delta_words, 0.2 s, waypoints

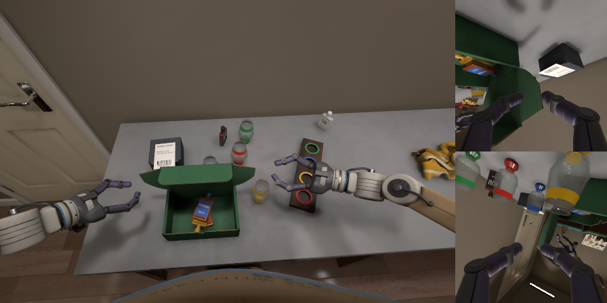R 150 543 324, -92 21 33, -28 26 -92, 25, tips 0 -21 146, 0 21 146. L -274 552 262, 51 58 63, -73 -9 67, 26, tips 0 23 146, 0 -19 146. Base. Head -4 54. Camera 1586, 0 81 59, 100 0 0

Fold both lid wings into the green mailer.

R left 14 up 3 away 3 tipnear 11 cw 5 tipright 6 open 1t500499500i500500500 L left 18 up 11 away 24 cw 9 tipright 3t500499500i500499500 B500500500
